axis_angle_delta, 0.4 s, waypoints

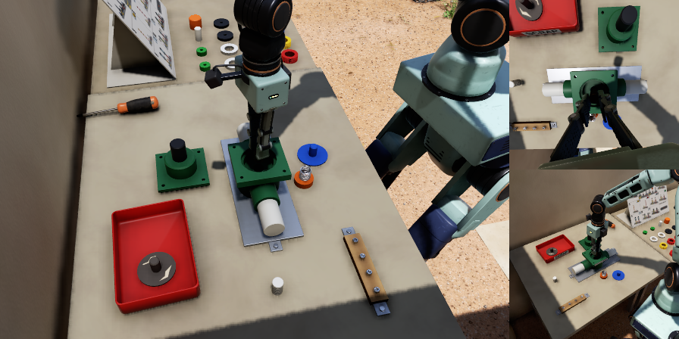R 471 -36 123, 1 0 -100, 3 -100 0, 19. Base. Camera 726 516 717, -27 -62 -74, -92 40 1

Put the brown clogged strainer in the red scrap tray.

position: 3.6 0.8 2.1; rotation: 0.38 0.92 0.05 0.2; gripper: 1.5
base: 0.0 0.0 0.0
